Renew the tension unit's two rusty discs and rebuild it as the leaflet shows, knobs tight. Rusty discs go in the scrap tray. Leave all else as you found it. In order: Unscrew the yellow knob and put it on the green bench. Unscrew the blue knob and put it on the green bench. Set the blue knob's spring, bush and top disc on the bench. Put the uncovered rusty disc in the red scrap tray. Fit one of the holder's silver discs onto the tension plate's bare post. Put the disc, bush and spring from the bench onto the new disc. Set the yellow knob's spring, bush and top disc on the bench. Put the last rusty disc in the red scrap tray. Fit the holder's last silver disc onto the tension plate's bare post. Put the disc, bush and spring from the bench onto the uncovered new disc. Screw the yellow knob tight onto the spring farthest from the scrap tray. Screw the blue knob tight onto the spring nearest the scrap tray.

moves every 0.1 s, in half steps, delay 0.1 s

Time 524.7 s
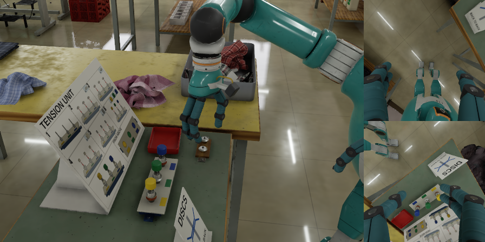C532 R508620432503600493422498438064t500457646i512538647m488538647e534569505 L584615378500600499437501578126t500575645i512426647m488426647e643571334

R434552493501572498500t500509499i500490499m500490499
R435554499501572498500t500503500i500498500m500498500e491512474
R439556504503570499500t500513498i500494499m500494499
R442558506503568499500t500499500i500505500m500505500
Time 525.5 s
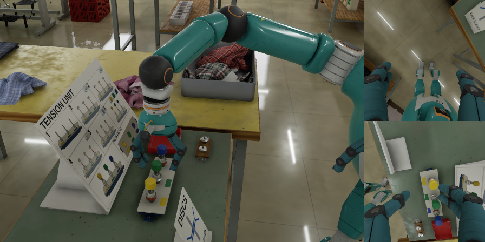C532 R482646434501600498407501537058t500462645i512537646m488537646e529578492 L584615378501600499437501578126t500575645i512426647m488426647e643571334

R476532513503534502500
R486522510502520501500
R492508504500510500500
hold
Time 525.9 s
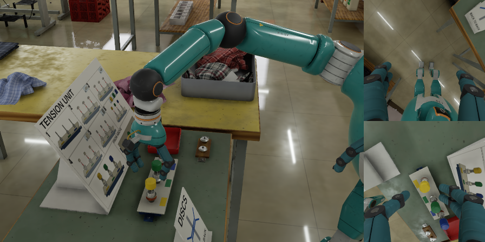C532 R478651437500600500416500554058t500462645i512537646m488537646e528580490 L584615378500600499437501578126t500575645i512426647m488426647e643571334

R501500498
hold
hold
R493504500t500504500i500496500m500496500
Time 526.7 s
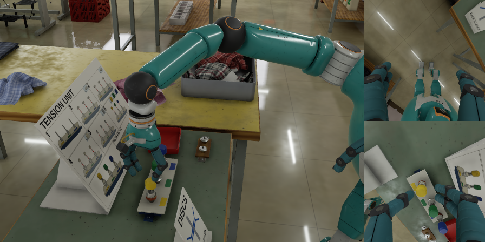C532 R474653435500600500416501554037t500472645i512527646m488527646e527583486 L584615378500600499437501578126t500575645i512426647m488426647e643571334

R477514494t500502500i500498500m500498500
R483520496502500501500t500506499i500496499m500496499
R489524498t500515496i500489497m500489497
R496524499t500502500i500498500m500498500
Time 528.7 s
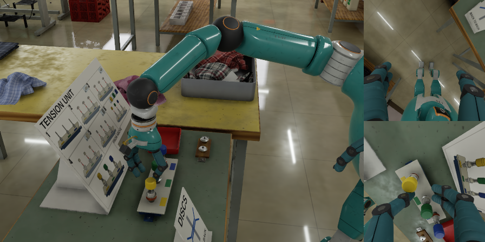C532 R474660445500600501415500553030t500475646i512522646m488522646e527585493 L584615378500600499437501578126t500575645i512426647m488426647e643571334

R466500479
R480500469
R495500465t500498501
R508500467t500496501
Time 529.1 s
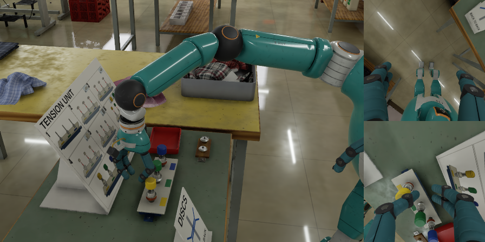C532 R469659440500600500416500554023t500483644i512522646m488522646e526588485 L584615378501600499437501578126t500575645i512426647m488426647e643571334

R519502472t500494502
R530502482t500491502
R537502492t500489503
R535502509t500488503
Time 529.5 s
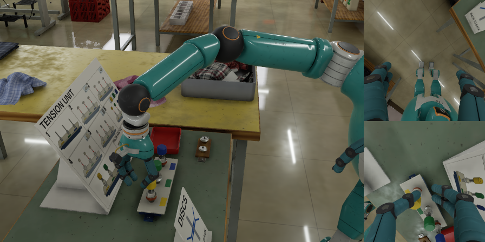C532 R473659434500600500416500554026t500479644i512522646m488522646e527586485 L584615378501600500437501578126t500575645i512426647m488426647e643571334

R527502524t500491502
R517502529t500496501
R507500529e503486527
R495500528t500502500
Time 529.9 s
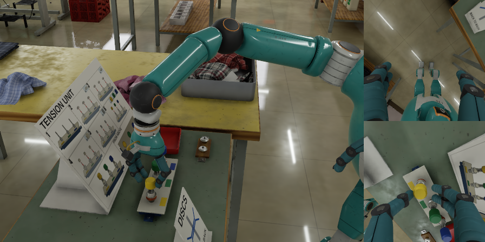C532 R478660440500600500416500554036t500470647i512522646m488522646e527583493 L584615378501600500437501578126t500575645i512426647m488426647e643571334

R485498526t500503500
R475500519t500505499
R468500512t500508498
R463498494t500509498
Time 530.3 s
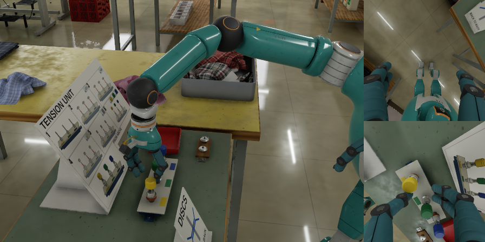C532 R474660446501600501415500553036t500469647i512522646m488522646e527585493 L584615379500600499437501578126t500575645i512426647m488426647e643571334

R464498478t500510498
R479500464
R495502462
R509500465t500498501
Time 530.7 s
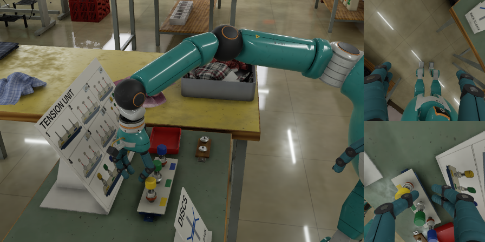C532 R469659440500600500416500554024t500482644i512522646m488522646e526588485 L584615378501600499437501578126t500575645i512426647m488426647e643572334

R522502472t500496501
R531502480t500493502
R536502491t500489503
R536502508t500487503
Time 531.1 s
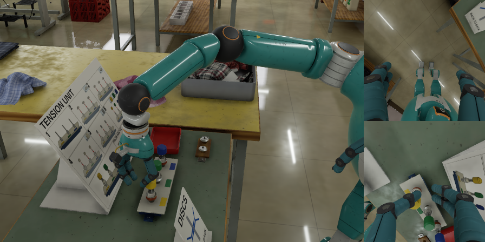C532 R473659434499600500416500554024t500482644i512522646m488522646e527586485 L584615378501600500437501578126t500575645i512426647m488426647e643572334

R530502523t500489503e503480531
R517504531t500494501
R507502529t500499500
R495502528t500502500
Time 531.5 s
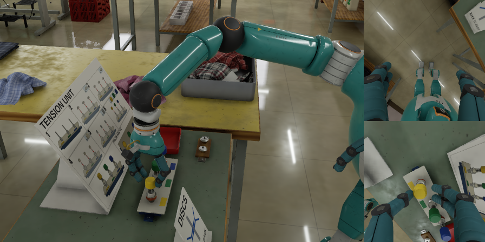C532 R478659440500600500416500554036t500469647i512522646m488522646e527583492 L584615378501600500437501578126t500575645i512426647m488426647e643571334

R486498524t500504500
R478498518t500506499
R468500512t500508498
R462500495t500510498
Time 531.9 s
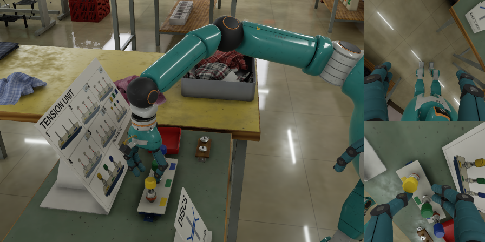C532 R474659446500600501415500553035t500470647i512522646m488522646e527585493 L585615378500600499437501578126t500575645i512426647m488426647e643571334

R465500476t500509498
R481502465
R497502462
R509506465t500498501
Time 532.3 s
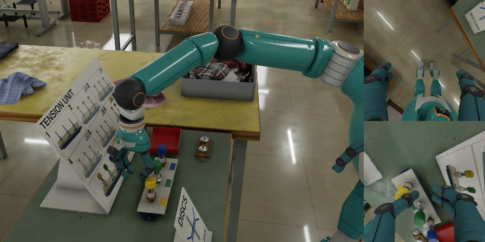C532 R469659440500600500416500554023t500482644i512522646m488522646e526588485 L584615378501600499437501578126t500575645i512426647m488426647e643571334

R520508470t500495502
R531508480t500492503
R538508490t500489503e504482515
R544502503t500486504e505474528
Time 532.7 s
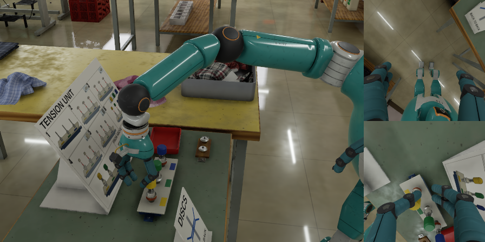C532 R473660434500600500416500554024t500482644i512522646m488522646e527586485 L584615378501600500437501578126t500575645i512426647m488426647e643571334

R541498514501506498500t500489503
R523494509498548499500t500494501
R507494497497592501500t500501499
R501500496500612500500t500504499e504488491
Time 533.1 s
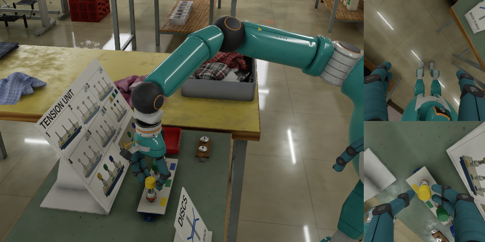C532 R479659436500600500440500580034t500471647i512522646m488522646e527583490 L584615378500600499437501578126t500575645i512426647m488426647e643571334

R498500499500616500500
R498498499499614502500
R497500501499606502500e501492491
R498500499498566499500
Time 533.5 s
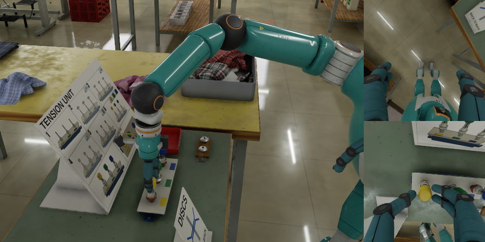C532 R479659436500600500521500598030t500475646i512522646m488522646e528580488 L584615378500600499437501578126t500575645i512426647m488426647e643571334

R498500499500524500500
hold
hold
R502500501500494500500t500505499i500497500m500497500
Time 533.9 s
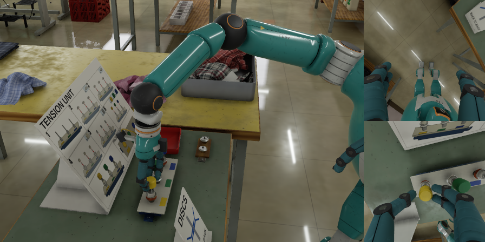C532 R478659436500600500531500595030t500475646i512522646m488522646e528580487 L584615378501600500437501578126t500575645i512426647m488426647e643571334

R502500501500490500500t500506499i500496500m500496500
R500500500500480500500i500496500m500496500
R500500500500464500500t500504500i500496500m500496500
R500500500500432500500t500503499i500498499m500498499e499502502
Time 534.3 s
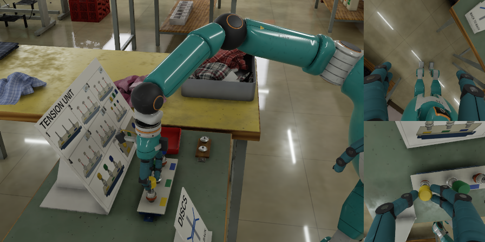C532 R479659436500600500515500599022t500480645i512519646m488519647e528581488 L584615378500600500437501578126t500575645i512426647m488426647e643571334

R503500499501404498500t500508497i500494498m500494498
R503500499501392498500t500514494i500490496m500490496
R502500501500390500500t500514494i500489496m500489496e495508507
R502500501500390500500t500514495i500488496m500488496
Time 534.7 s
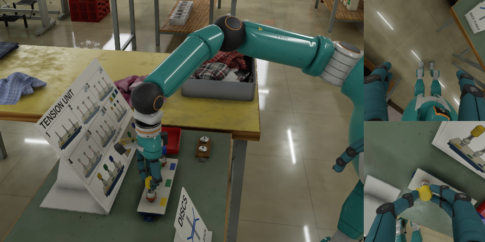C532 R479659436500600500441500581019t500482644i512518646m488518646e527582489 L584615378500600500437501578126t500575645i512426647m488426647e643571334

R502498501500390500500
R499498502502390501500e498506506
R499500502503390499500i500489497
R499500502501390498500
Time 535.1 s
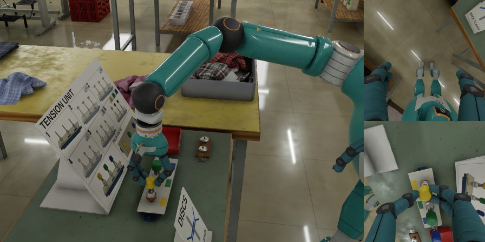C532 R479659437500600500401500511019t500482645i512517646m488518646e527584491 L584615378500600500437501578126t500575645i512426647m488426647e643571334

R499500502500388500500e500504507
R499500502500388500500
R499500502500390500500
R499500502501390498500
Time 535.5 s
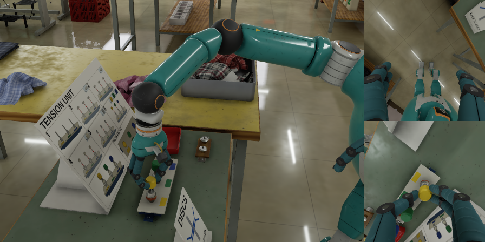C532 R479659437500600500425500433019t500482645i512517646m488518646e527586492 L584615378500600500437501578126t500575645i512426647m488426647e643571334

R498500499502390501500e498504496
R498500499502390501500
R498500499500390500500
R497500501501392498500
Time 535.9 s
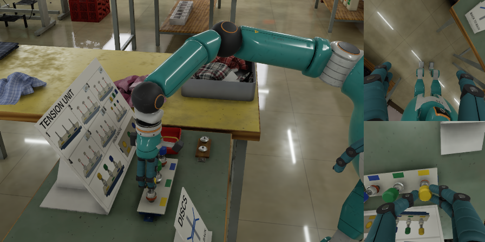C532 R479659437500600500500500400019t500482645i512517646m488518646e526588493 L584615378500600500437501578126t500575645i512426647m488426647e643571334

R498500499500390500500e498506499
R498500499500390500500
R498500499500390500500
R499500497502390501500e498502499
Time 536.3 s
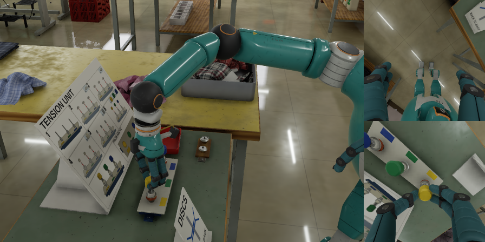C532 R478659437500600500574500433019t500482645i512517646m488518646e526590493 L584615378500600500437501578126t500575645i512426647m488426647e643571334

R499498497502390501500
R499496497500388500500
R501498498501390498500e500502500
R501498498501390498500
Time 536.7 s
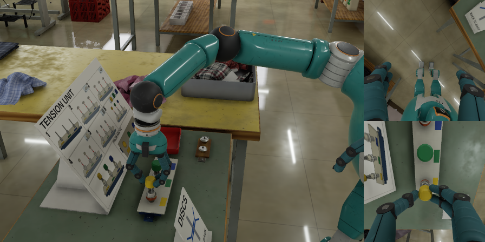C532 R478658437500600500599500510019t500482645i512517646m488518646e526590493 L584615378501600499437501578126t500575645i512426647m488426647e643571334

R501498498500396500500
R501498498500436500500
R500500500500478500500
hold
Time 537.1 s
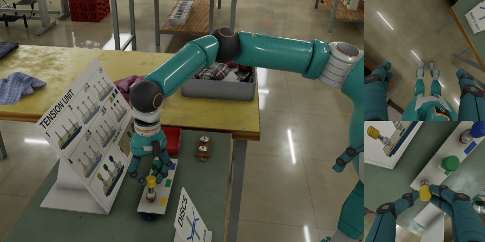C532 R478658436500600500583500556019t500482645i512517646m488518646e525591493 L584615378500600500437501578126t500575645i512426647m488426647e643571334

hold
R503486499
R507472500500504500500
R523470501500522500500e506476516 Le500500500
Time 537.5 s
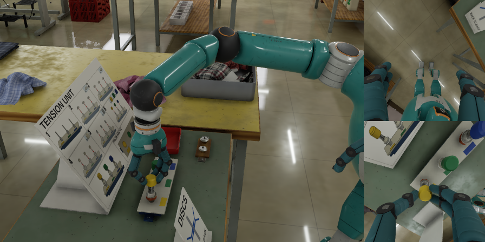C532 R479655436500600500583500555019t500482645i512517646m488518646e526590494 L584615378501600500437501578126t500575645i512426647m488426647e643571334

R540480506500546500500e507474529
R550488505500574500500e509476536
R553496505500596500500
R554502506500602500500
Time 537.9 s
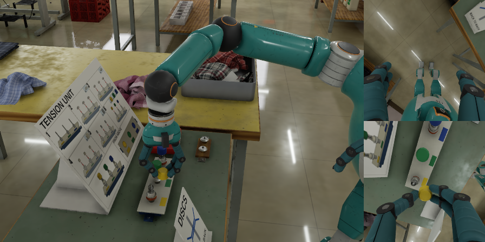C532 R489652437500600500600500507019t500482645i512517646m488518646e527585500 L584615378501600500437501578126t500575645i512426647m488426647e643572334

R554500506498606499500
R554508506498608499500e508488527
R550516505498608499500e506488519
R544528503498606499500e504494512
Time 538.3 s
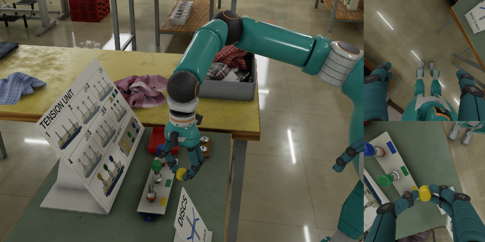C532 R501654439499600500574500433019t500482645i512517646m488518646e529583506 L584615378500600500437501578126t500575645i512426647m488426647e643571334

R537538503499606497500e501500506
R525546503499606497500
R513552502500604500500
R506554502500598500500
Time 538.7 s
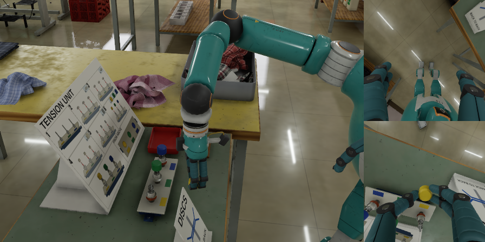C532 R507664439500600500503500400019t500482645i512517646m488518646e529584507 L584615378501600500437501578126t500575645i512426647m488426647e643571334

R502554501498586499500
R500554500498560499500e495514487
R500552500500530500500
R500540500500512500500
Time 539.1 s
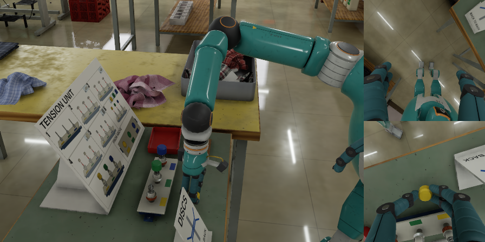C532 R507676439500600500458500409019t500482645i512517646m488518646e527588504 L584615378501600499437501578126t500575645i512426647m488426647e643572334

R500528500
R500514500
hold
hold
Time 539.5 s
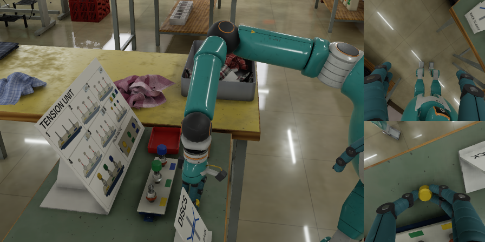C532 R507679439501600500456500410019t500482645i512517646m488518646e527590503 L584615378500600500437501578126t500575645i512426647m488426647e643571334

R500500500499500502500t500508497i500495498m500495498
R500500500499502502500t500500499i500499500m500499500
R500500500500504500500t500498500i500501500m500501500
R500498500t500497500i500503500m500502500
R500488500500502500500t500497500i500504500m500504500
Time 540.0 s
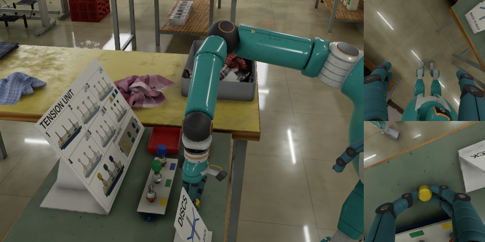C532 R507679439500600500455500411022t500479645i512518646m488519646e527589503 L584615378500600500437501578126t500575645i512426647m488426647e643571334

R498472499500504500500t500494500i500508500m500507500
R500456500500522500500t500494500
R499444502500544500500
R495440507500568500500e510470514
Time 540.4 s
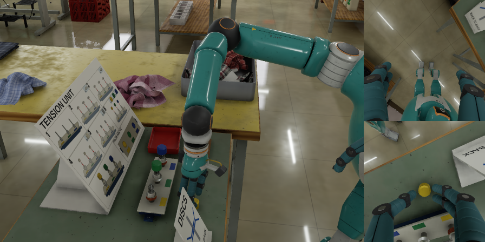C532 R507672439500600500444500417035t500473645i512526646m488525646e528586506 L584615378501600500437501578126t500575645i512426647m488426647e643571334

R492440512500588500500e510472514
R488444518500596500500m500501500e511476520
R482450526500600500500e511480522
R477458533500600500500e512484528
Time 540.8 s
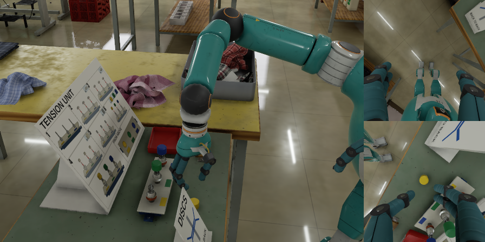C532 R505659442500600500405499469037t500472645i512527646m488526646e531580510 L584615378501600500437501578126t500575645i512426647m488426647e643571334

R473464540500600500500e511490530
R468474546500600500500e510496528
R467484548500600500500e511496530
R468492551500600500500e511498527
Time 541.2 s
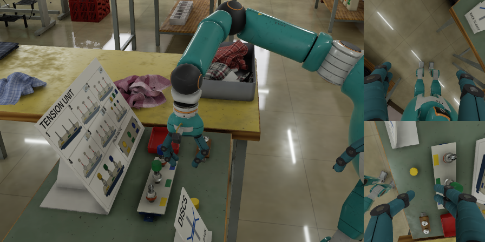C532 R499653452500600500410500544038t500472645i512527646m488527646e533579517 L584615378500600500437501578126t500575645i512426647m488426647e643571334

R466494552500600500500e509502526
R465498551500600500500e509502523
R466500549500598500500
R466500549500596500500
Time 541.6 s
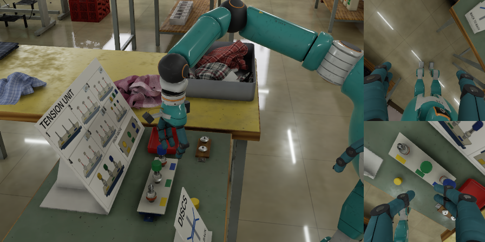C532 R491651463500600500466500594038t500472645i512527646m488527646e535579522 L584615378500600500437501578126t500575645i512426647m488426647e643571334

R466500549499590502500
R472500541499570502500
R482500529500544500500
R490500515502524501500
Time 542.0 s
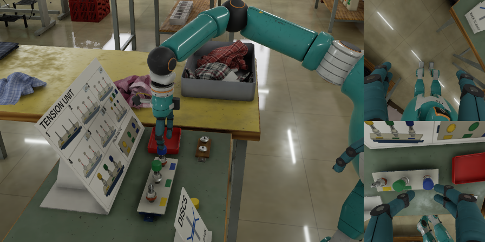C532 R485651473500600499524501597038t500472645i512527646m488527646e536581525 L584615378500600500437501578126t500575645i512426647m488426647e643571334

hold
R500500500
hold
hold
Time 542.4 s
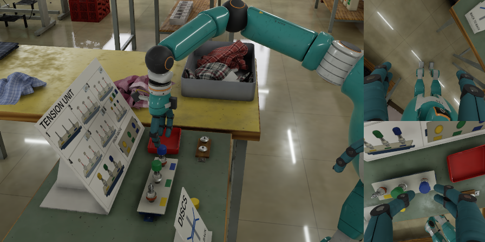C532 R484651474500600500530500595038t500472645i512527646m488527646e536581525 L584615378500600500437501578126t500575645i512426647m488426647e643571334

R495504511
R490510522t500504499i500496499m500497499
R482522534t500502500i500497500m500498500
R480532540t500503500m500498500
